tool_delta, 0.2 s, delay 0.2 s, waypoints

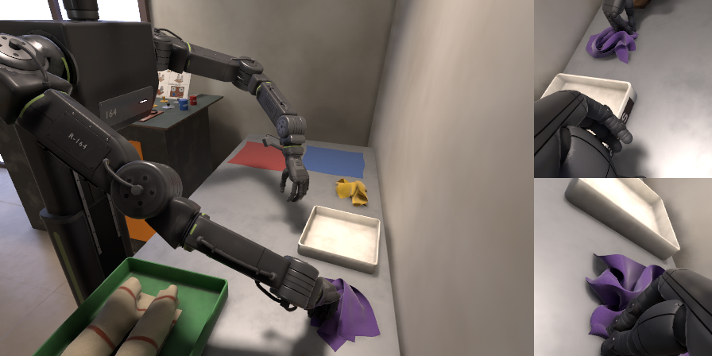R 120 570 444, 2 100 1, 71 -2 71, 0, tips 14 30 107, 18 41 105, 5 40 105, -11 39 102, -23 40 92. L 72 470 770, -25 97 7, -48 -19 85, 32, tips 13 -17 104, 18 -61 105, 3 -62 105, -10 -62 102, -23 -64 92. Base. Camera 1383, 1 48 88, 100 -3 0

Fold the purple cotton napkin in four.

R503497496500500500500t502534485i498486493m499492496l500501500 L500499500500501499501t500501500i500499501m500500500r500500500l499500500 B501500500
